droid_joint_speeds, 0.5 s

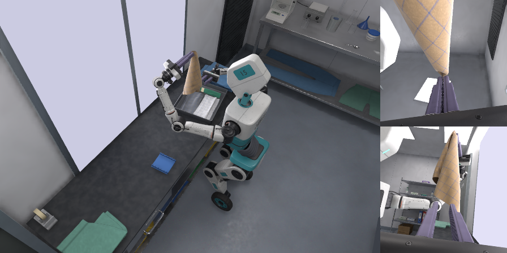R joints 75 57 -82 101 15 57 74, 430 -53 336, -12 94 31, 99 13 0, 27. L joints 88 25 -17 66 148 -74 148, 428 132 684, -28 -87 41, 95 -30 0, 2. Torso joints 253. Base. Camera -290 1231 1639, 33 -53 -78, -81 -58 6

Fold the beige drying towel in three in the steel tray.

[-0.13, -0.15, 0.08, -0.08, 0.15, 0.08, -0.14, 0.79, 0.24, -0.29, 0.10, -0.39, 0.07, -0.32, 0.12, 1.00, 0.000, 0.000, 0.000, 0.000]
